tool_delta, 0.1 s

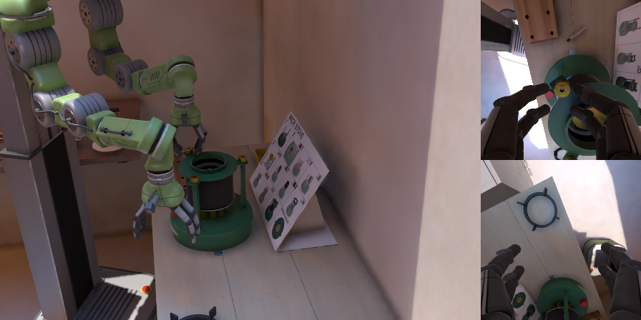R -193 786 1077, 0 100 0, -98 0 21, 119, tips 19 -67 146, 18 68 147, -18 67 147, -18 -68 147. L -179 786 1505, 0 100 0, 100 0 2, 34, tips 19 25 146, 18 -25 146, -18 -24 146, -18 22 146. Base. Camera 1034, -1 48 88, 100 2 0

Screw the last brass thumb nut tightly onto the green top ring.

R500500500500500500501i500500500m500500500r500500501 L502510500500500439499t500500500i500500500m500500500r500502501 B500500500
